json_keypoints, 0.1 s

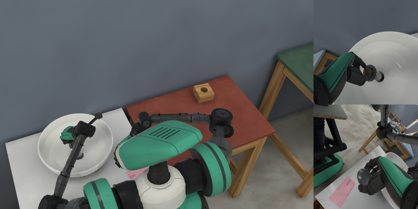R 349 1 121, 0 0 -100, -35 94 0, 52, tips 15 12 124, 20 79 125, 4 79 125, -13 73 122, -27 75 109. L 532 194 132, 0 -1 -100, -85 -53 0, 5, tips 16 -33 124, 15 -61 125, 6 -45 63, -10 -43 56, -22 -42 51. Base. Camera -467 307 1470, 60 -31 -74, -41 -91 5
{"right": {"points": [348.5, 1.2, 241.5, 361.5, -32.5, 121.5, 336.5, 35.1, 121.5], "thumb": [14.7, 12.1, 124.1], "index": [20.3, 79.2, 125.1], "middle": [4.4, 79.2, 125.2], "ring": [-12.5, 73.4, 121.5], "little": [-27.3, 75.4, 109.0]}, "left": {"points": [531.4, 194.7, 252.0, 521.0, 187.2, 132.0, 542.1, 200.3, 131.9], "thumb": [16.4, -33.1, 123.9], "index": [15.4, -60.9, 125.3], "middle": [6.3, -45.1, 63.0], "ring": [-9.9, -43.3, 55.8], "little": [-21.9, -42.0, 50.5]}, "base": [0.0, 0.0, 0.000]}

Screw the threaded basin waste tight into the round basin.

{"right": {"points": [348.3, 1.1, 241.8, 358.7, -25.7, 121.8, 338.9, 28.1, 121.8], "thumb": [15.7, 22.1, 123.3], "index": [19.4, 73.5, 125.0], "middle": [4.8, 75.9, 124.5], "ring": [-12.6, 73.3, 121.5], "little": [-27.3, 76.0, 109.0]}, "left": {"points": [530.1, 193.1, 246.6, 521.7, 186.9, 126.7, 538.7, 197.5, 126.6], "thumb": [20.8, -69.1, 105.9], "index": [23.4, -23.9, 104.3], "middle": [6.3, -45.2, 63.0], "ring": [-10.1, -42.7, 55.7], "little": [-21.6, -42.1, 50.4]}}
